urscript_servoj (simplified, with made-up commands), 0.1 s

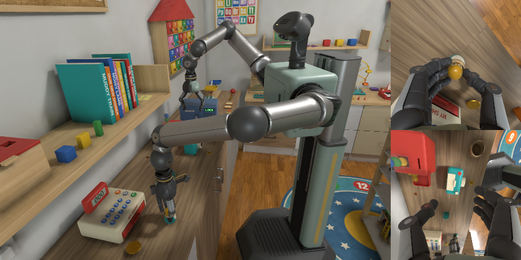R joints 145 39 -133 114 -69 35 -14, 488 -238 1024, 1 1 -100, -99 17 -1, 71, tips 0 -45 145, 23 44 146, 0 44 146, -23 44 146. L joints 102 35 -119 77 -69 15 61, 625 284 815, 0 -3 -100, -32 95 -3, 25, tips 0 21 144, 23 -16 145, 0 -22 147, -23 -16 145. Torso joints 644. Base. Camera 541 959 1464, -5 -90 -43, -100 8 -6
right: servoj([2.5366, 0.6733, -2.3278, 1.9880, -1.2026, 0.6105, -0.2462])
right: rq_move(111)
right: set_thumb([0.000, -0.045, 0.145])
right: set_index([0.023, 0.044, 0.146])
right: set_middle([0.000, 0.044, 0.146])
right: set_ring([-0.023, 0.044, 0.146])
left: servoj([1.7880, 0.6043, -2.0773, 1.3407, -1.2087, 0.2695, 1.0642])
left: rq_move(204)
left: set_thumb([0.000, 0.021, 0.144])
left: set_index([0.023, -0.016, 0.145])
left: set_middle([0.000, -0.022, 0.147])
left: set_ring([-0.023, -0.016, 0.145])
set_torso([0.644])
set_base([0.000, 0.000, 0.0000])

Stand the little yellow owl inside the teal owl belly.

right: servoj([2.5358, 0.6722, -2.3279, 1.9864, -1.2025, 0.6111, -0.2467])
right: rq_move(109)
right: set_thumb([0.000, -0.046, 0.145])
left: servoj([1.7842, 0.6043, -2.0781, 1.3404, -1.2063, 0.2669, 1.0641])
left: rq_move(205)
left: set_thumb([0.000, 0.022, 0.144])
left: set_index([0.023, -0.017, 0.145])
left: set_middle([0.000, -0.023, 0.147])
left: set_ring([-0.023, -0.017, 0.145])
